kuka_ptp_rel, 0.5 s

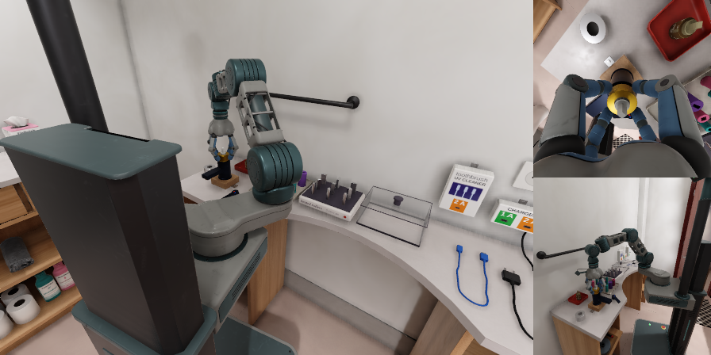R joints 35 -85 36 76 0 68 147, 489 262 940, 0 0 -100, -12 -99 0, 52, tips 0 -35 156, 36 0 157, 0 36 157, -36 0 157. Torso joints 573. Base. Camera -326 -308 1351, 81 36 -47, 41 -91 1

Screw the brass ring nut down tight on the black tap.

PTP_REL {A1 2.25, A2 -2.35, A3 1.87, A4 -2.33, A5 0.25, A6 0.49, A7 -58.68}
GRIP(56.0)
SET_thumb({thumb_x 0.0, thumb_y -1.3, thumb_z 1.0})
SET_middle({middle_x 0.0, middle_y 1.2, middle_z 0.0})
SET_ring({ring_x -1.0, ring_y 0.0, ring_z 0.0})
SET_torso({t1 4.0})
